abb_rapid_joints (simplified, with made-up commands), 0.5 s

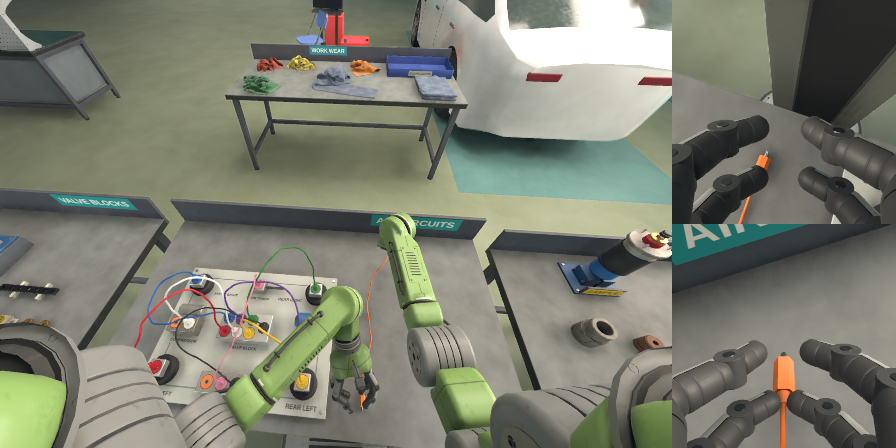R joints -6 -8 58 43 12 -83 142, 617 -186 123, 41 -15 -90, -34 -94 0, 20, tips 19 -18 147, 18 18 147, -18 9 146, -18 -10 147. L joints -42 -48 80 60 90 -143 31, 152 -44 152, -60 -16 -79, -26 96 0, 19, tips 18 18 147, 18 -17 146, -18 -18 147, -18 18 147. Torso joints 809. Base. Camera 107 2 870, 63 2 -78, 3 -100 0
T_ROB_R: MoveAbsJ [-6.5,-7.9,58.3,42.7,11.9,-82.9,141.9], v10, fine, tool0;
T_ROB_R: g_MoveTo 19.6;
T_ROB_R: Set_thumb [18.5,-17.6,146.5];
T_ROB_R: Set_index [18.4,18.0,146.8];
T_ROB_R: Set_middle [-18.4,9.1,146.3];
T_ROB_R: Set_ring [-18.4,-10.2,146.7];
T_ROB_L: MoveAbsJ [-42.4,-48.4,79.9,60.0,90.2,-143.4,30.9], v10, fine, tool0;
T_ROB_L: g_MoveTo 19.2;
T_ROB_L: Set_thumb [18.4,17.9,146.9];
T_ROB_L: Set_index [18.4,-17.3,146.3];
T_ROB_L: Set_middle [-18.4,-17.9,146.6];
T_ROB_L: Set_ring [-18.4,17.9,146.6];
Set_torso [808.6];
Set_base [0.0,0.0,0.0];

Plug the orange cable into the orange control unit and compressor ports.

T_ROB_R: MoveAbsJ [-6.6,0.1,56.4,35.1,16.8,-89.1,146.1], v80, fine, tool0;
T_ROB_R: Set_thumb [18.5,-16.9,146.6];
T_ROB_R: Set_index [18.4,17.4,146.0];
T_ROB_R: Set_middle [-20.4,1.6,143.3];
T_ROB_R: Set_ring [-21.4,-4.6,144.6];
T_ROB_L: MoveAbsJ [-39.2,-11.1,52.5,27.6,98.4,-144.0,13.3], v300, fine, tool0;
T_ROB_L: g_MoveTo 18.6;
T_ROB_L: Set_thumb [18.4,17.7,146.1];
T_ROB_L: Set_index [18.4,-17.3,146.5];
T_ROB_L: Set_middle [-18.4,-18.2,147.0];
T_ROB_L: Set_ring [-18.4,17.8,146.7];
Set_base [-0.2,-0.1,0.0];
